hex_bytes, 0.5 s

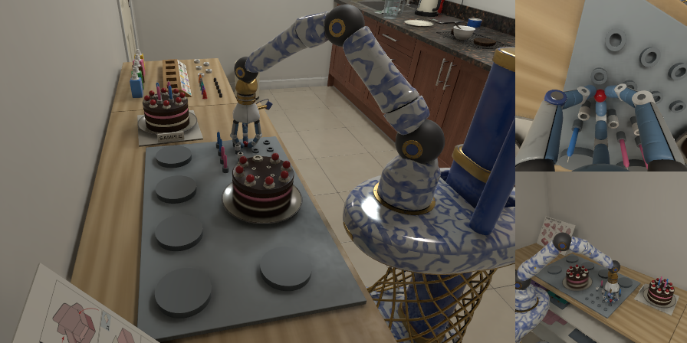R -27 616 1114, 0 100 0, 9 0 -100, 16, tips 0 -17 145, 13 8 145, -14 8 145. Base. Camera 645, 1 55 84, 100 -2 0

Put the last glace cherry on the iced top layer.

80B9236157ED80F8A4FE0800800800800800800800800800800800800
